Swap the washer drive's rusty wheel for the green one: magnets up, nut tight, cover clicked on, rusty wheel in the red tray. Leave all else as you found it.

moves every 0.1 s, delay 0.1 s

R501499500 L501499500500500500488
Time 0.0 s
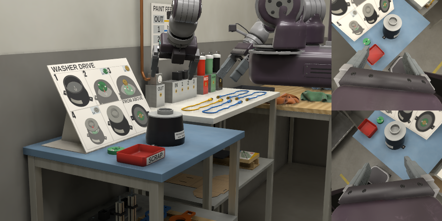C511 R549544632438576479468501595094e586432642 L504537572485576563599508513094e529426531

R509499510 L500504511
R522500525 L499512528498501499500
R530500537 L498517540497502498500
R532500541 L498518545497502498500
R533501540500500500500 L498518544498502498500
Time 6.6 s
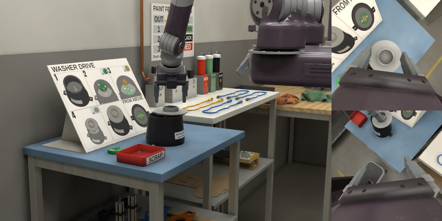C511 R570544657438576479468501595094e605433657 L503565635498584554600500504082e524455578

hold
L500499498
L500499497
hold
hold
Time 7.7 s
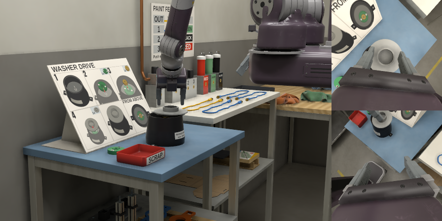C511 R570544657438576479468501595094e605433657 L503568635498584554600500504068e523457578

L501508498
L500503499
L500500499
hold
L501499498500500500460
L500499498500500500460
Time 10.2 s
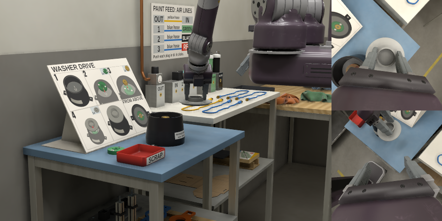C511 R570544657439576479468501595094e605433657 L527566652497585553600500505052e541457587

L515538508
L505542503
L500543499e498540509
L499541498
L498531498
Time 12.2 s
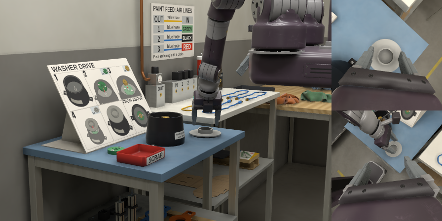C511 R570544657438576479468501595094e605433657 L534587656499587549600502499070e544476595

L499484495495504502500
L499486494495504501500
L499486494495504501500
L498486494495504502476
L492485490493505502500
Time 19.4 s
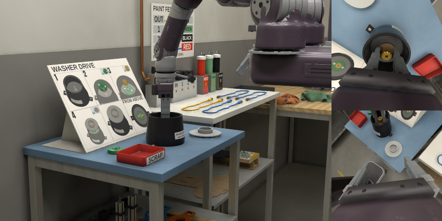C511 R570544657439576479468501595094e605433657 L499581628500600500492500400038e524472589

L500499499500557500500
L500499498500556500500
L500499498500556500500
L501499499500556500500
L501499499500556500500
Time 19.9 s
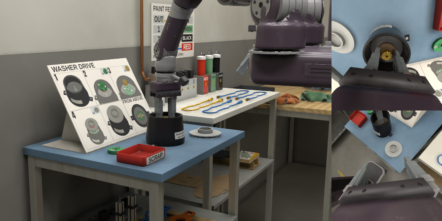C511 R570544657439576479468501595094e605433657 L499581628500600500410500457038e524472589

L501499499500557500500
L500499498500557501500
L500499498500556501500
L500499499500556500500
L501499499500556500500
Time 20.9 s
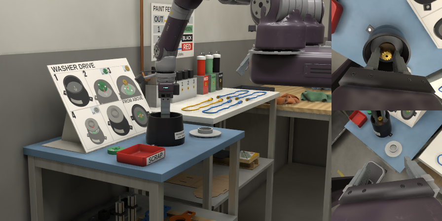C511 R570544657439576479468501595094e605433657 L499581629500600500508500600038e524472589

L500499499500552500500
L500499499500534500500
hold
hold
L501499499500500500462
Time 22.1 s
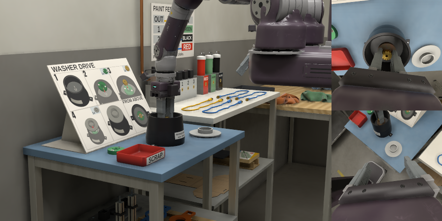C511 R570544657439576479468501595094e605433657 L499581628500600500572500570027e524472589

L501499499501444500500
L501499498500443500500
L501499498500444500500
L501499499500443500500
L501499499500443500500
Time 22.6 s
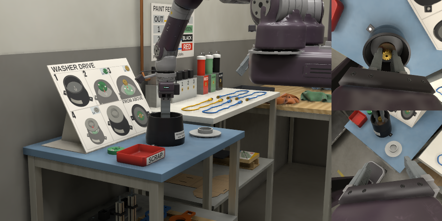C511 R570544657439576479468501595094e605433657 L499581628500600500484500599027e524472589

L501499499501443500500
L501499499501443500500
L501499498501443500500
L501499498501443500500
L501499498500444500500
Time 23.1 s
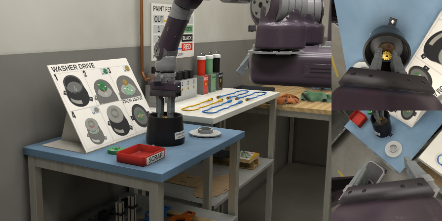C511 R570544657439576479468501595094e605433657 L499581629500600500406500535027e524472589

L501499498500444500500
L501499498501443500500
L501499498501443500500
L501499498500443500500
L501499498500443500500
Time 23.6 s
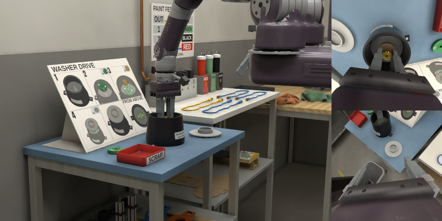C511 R570544657439576479468501595094e605433657 L499581629500600500422500437026e524472589

L501499498500443500500
L501499498500443500500
L501499498501443500500
L501499499501444500500
L501499499500444500500
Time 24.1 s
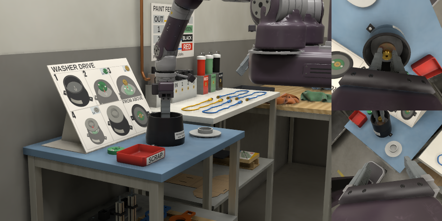C511 R570544657439576479468501595094e605433657 L499581628500600500516500401026e524472589

L501499499500443500500
L501499498501443500500
L501499498501443500500
L501499498500444500500
L501499498500444500500
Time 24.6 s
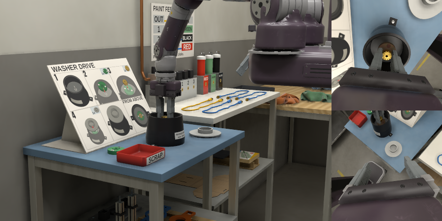C511 R570544657439576479468501595094e605433657 L499581629500600500594500465026e524472588

L501499498501447500500
L501499498500467500500
L501499498500487500500
hold
hold
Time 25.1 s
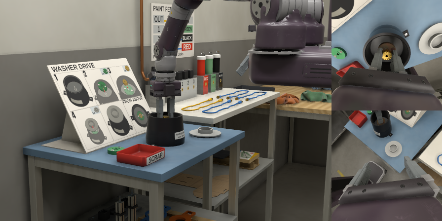C511 R570544657439576479468501595094e605433657 L499581629500600500594500535026e524472588

L501499498500501500512
hold
hold
hold
L500499500500504500500
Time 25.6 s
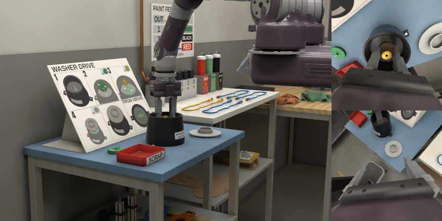C511 R570544657438576479468501595094e605433657 L499581628500600500594500535038e524472588

L500499499500523500500
L500499499500544500500
L500499499500554500500
L501499499500557500500
L501499499500557500500
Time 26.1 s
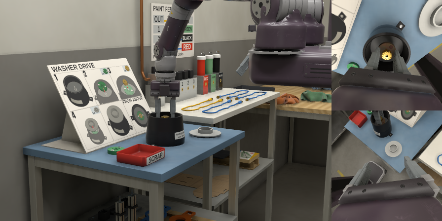C511 R570544657439576479468501595094e605433657 L499581628500600500598500482038e524472588

L500499499500557500500
L500499499500556500500
L500499499500557500500
L501499498500557500500
L501499498500556500500
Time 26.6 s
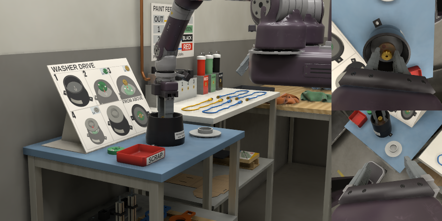C511 R570544657439576479468501595094e605433657 L499581629500600500533500406038e524473588

Re500500500 L500499498500556500500e498498502
L500499499500557500500
L501500499500556500500
L501500499500556500500
L500498499500557500500
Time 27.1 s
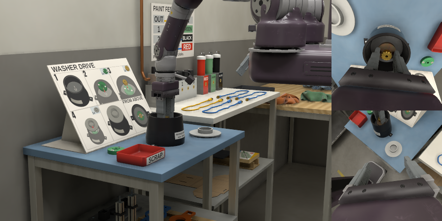C511 R570544657438576479468501595094e605433657 L499581628500600500435500424038e524472589

L500498498499557500500
L501499498499557500500
L501500499500556500500
L500499499500556500500
L500499499500557500500
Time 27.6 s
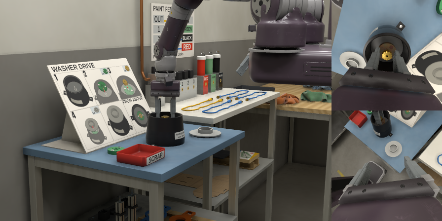C511 R570544657439576479468501595094e605433657 L499581628500600500402500518038e524472589

L501499498500557500500
L501499498500557500500
L500499499501557500500
L500499499501556500500
L500499499500556500500
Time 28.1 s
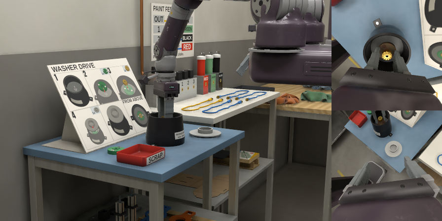C511 R570544657438576479468501595094e605433657 L499581628500600500467500595038e524472589

L501499499500556501500
L501499499500556500500
L501499498500553500500
L500499498500534500500
L500499499
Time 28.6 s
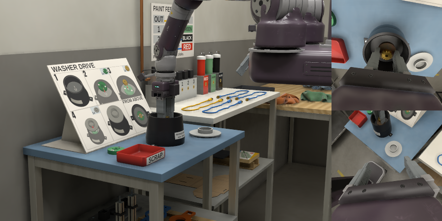C511 R570544657438576479468501595094e605433657 L499581628500600499563500578038e524472589

hold
L500499499501500500462
hold
hold
hold
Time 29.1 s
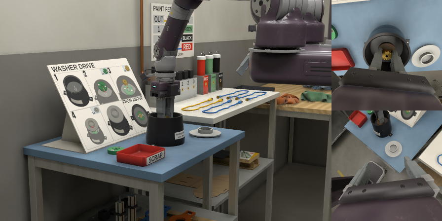C511 R570544657438576479468501595094e605433657 L499581628500600500572500570027e524472588

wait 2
L501499499500476500500
L501499499500453500500
L501499499500445500500
L501499498500444500500
L501499498500443500500
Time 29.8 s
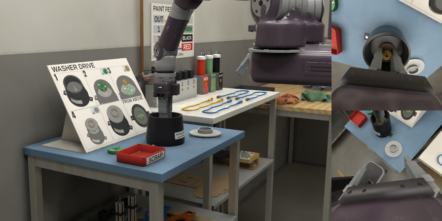C511 R570544657439576479468501595094e605433657 L499581628500600500526500597027e524472588

L501499498500443500500
L501499498500443500500
L501499498500443500500
L501499499500444500500
L501499499500444500500
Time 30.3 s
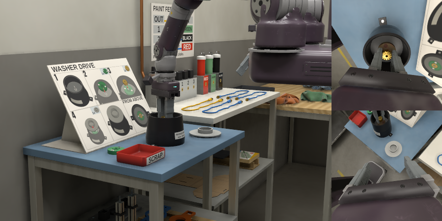C511 R570544657439576479468501595094e605433657 L499581628500600500429500570027e524472588

L501499498500443500500
L501499498500443500500
L501499498500444500500
L501499498500444500500
L501499498500444500500
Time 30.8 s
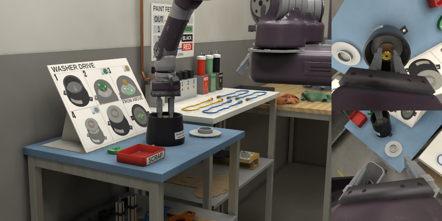C511 R570544657439576479468501595094e605433657 L499581628500600500404500474027e524472588

L501499498500443500500
L501499498500443500500
L501499498500443500500
L501499499500443500500
L501499499500443500500
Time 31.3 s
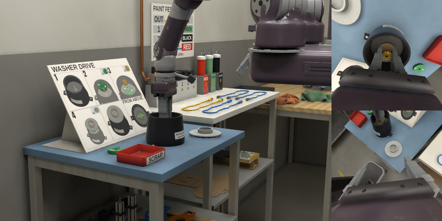C511 R570544657439576479468501595094e605433657 L499581628500600500474500403027e524472588

L501499498500443500500
L501499498500443500500
L501499498500443500500
L501499498500444500500
L501499498500444500500
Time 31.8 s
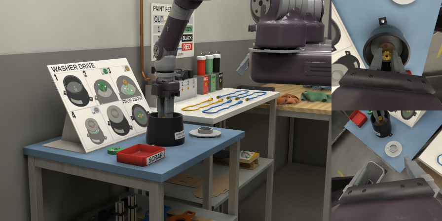C511 R570544657439576479468501595094e605433657 L499581628500600500571500430027e524472588

L501499499500443500500
L501499499500443500500
L501499499500447500500
L501499498500466500500
hold
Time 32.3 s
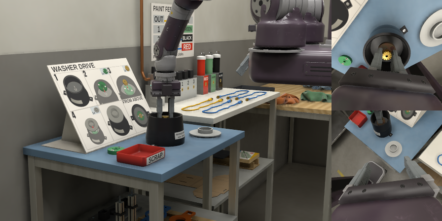C511 R570544657439576479468501595094e605433657 L499581628500600500597500524027e524473588

L501499498500498500500
hold
hold
L501499499500500500511
hold
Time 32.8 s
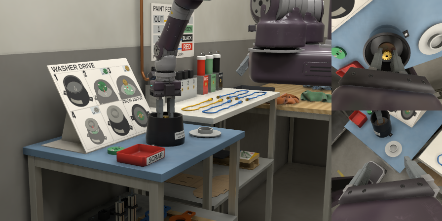C511 R570544657439576479468501595094e605433657 L499581628500600500594500535027e524472588

hold
hold
L500499499500504500500
L500499498500524500500
L500499498500545500500
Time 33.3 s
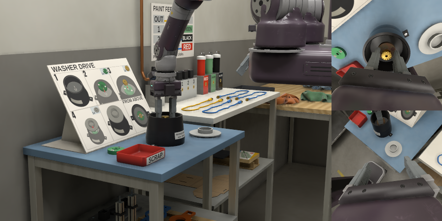C511 R570544657439576479468501595094e605433657 L499581629500600500594500533038e524473588

L500499499500555500500
L501499499500556500500
L501499499500556500500
L500499499500556500500
L500499499500557500500
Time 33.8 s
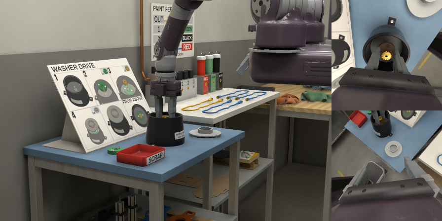C511 R570544657439576479468501595094e605433657 L499581628500600500582500443038e525473588

L500499498500557500500
L501499498500556500500
L501499498500556500500
L501499499500557500500
L500499499500557500500
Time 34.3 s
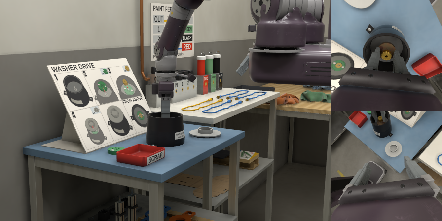C511 R570544657439576479468501595094e605433657 L499581628500600500492500400038e525472588

L500499499500557500500
L500499499500557500500
L501499499500557500500
L501499498499557500500
L500499499500556500500
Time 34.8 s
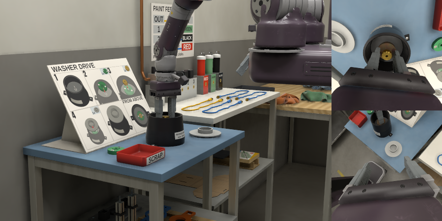C511 R570544657439576479468501595094e605433657 L499581628500600500410500457038e524473588

L500499499500556500500
L500499498500557500500
L501499498500556501500
L501499499500556501500
L501499499500556500500
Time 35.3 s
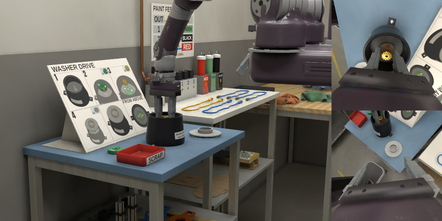C511 R570544657439576479468501595094e605433657 L499580628500600500418500557038e524473588

L500499499500556500500
L500499498500557500500
L501499498500557500500
L501499499500556500500
L501499499500556500500
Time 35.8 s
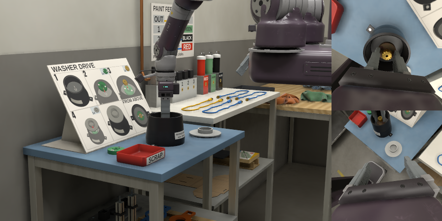C511 R570544657439576479468501595094e605433657 L499580628500600500508500600038e525473588

L500500499500553500500
L500500499500533500500
L500499498500513500500
hold
L501499499501499500462
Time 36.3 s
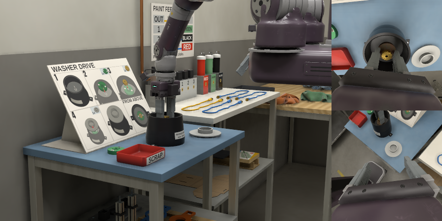C511 R570544657439576479468501595094e605433657 L499581628500600499572500570038e525473588

L501499499
L501499499500500500500
hold
hold
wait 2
L500499499500477500500
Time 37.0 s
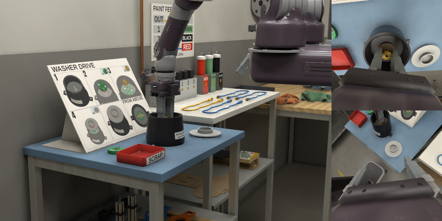C511 R570544657439576479468501595094e605433657 L499581628500600500572500570027e525473588

L500499499500453500500
L500499499500443500500
L500499499500443500500
L500499499500444500500
L500499499500444500500
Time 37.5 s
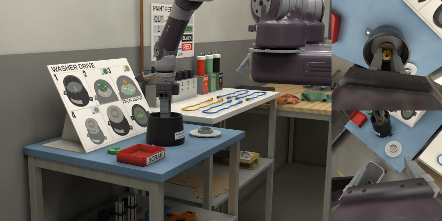C511 R570544657438576479468501595094e605433657 L499581628500600500504500600027e525473588

L500499498500443500500
L501499498500444500500
L501499498500444500500
L501499498500444500500
L501499498500443500500
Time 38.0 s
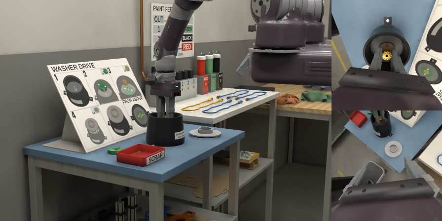C511 R570544657439576479468501595094e605433657 L499581629500600500416500554027e525473588

L501499498500443500500
L501499498500444500500
L501499498500443500500
L501499498500443500500
L501499498500444500500
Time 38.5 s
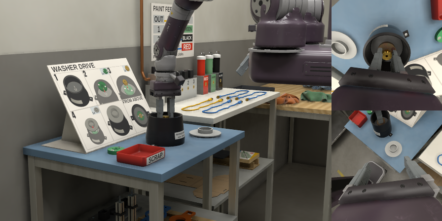C511 R570544657439576479468501595094e605433657 L499580629500600500411500454027e525473588

L501499498500444500500
L501499498500443500500
L501499498500443500500
L501499498500443500500
L501499498500443500500
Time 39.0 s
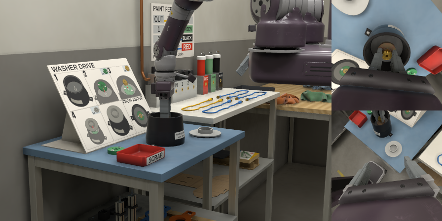C511 R570544657439576479468501595094e605433657 L499580628500600500495500400027e525473587

L501499499500444500500
L501499499500443500500
L501499499500444500500
L501499499500444500500
L501499499500443500500
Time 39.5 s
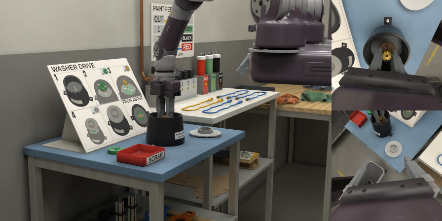C511 R570544657439576479468501595094e605433657 L499580628500600500584500446027e525473587

L501499499500443500500
L501499499500447500500
L501499499500466500500
hold
hold
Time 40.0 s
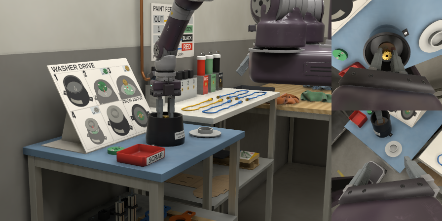C511 R570544657439576479468501595094e605433657 L499580628500600500594500533027e525473587

hold
L501499499500500500511
hold
hold
hold
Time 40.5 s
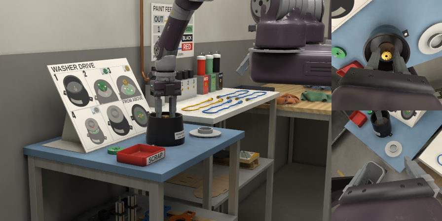C511 R570544657438576479468501595094e605433657 L499580629500600500594500535038e525473588

L500499498500513500500
L500499498500535500500
Re500500500 L500499499500550500500e499497502
L500499499500555500500
L500499499500557500500
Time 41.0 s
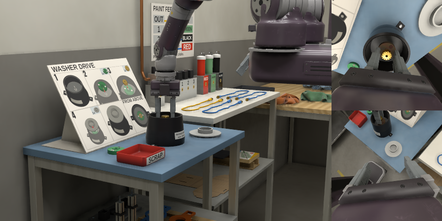C511 R570544657438576479468501595094e605433656 L499580629500600500598500482038e525473588

L501499499501557500500
L501499499501556500500
L500499498500556500500
L500499498500557500500
L500499499500556500500
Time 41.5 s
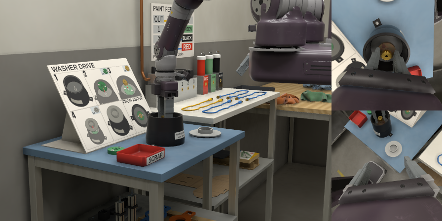C511 R570544657438576479468501595094e605433656 L499580628500600500533500406038e524472588

L500499499500557500500
L501499499500557500500
L501499499500556500500
L501499499500556500500
L500499498500557500500
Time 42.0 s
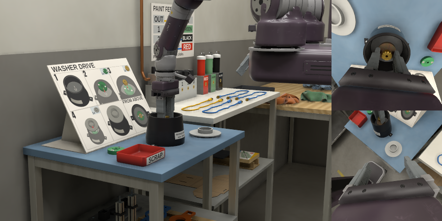C511 R570544657439576479468501595094e605433656 L499580629500600500435500424038e524472588

L500499498500556501500
L500499499500556501500
L501499499500556500500
L501499499499557500500
L501499498500557500500
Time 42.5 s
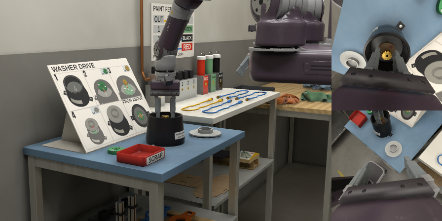C511 R570544657439576479468501595094e605433656 L499580628500600500402500518038e524472588

L501499498500556500500
L500499498500557500500
L500500499500557501500
L500499499500556500500
L501499499500556500500
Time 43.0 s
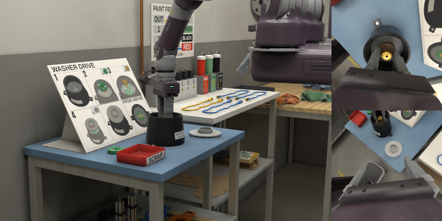C511 R570544657439576479468501595094e605433656 L499580628500600500467500594038e524473588

L501499499500556500500
L501499499500556500500
L500499499500556500500
L500499498501545500500
L500499498501522500500
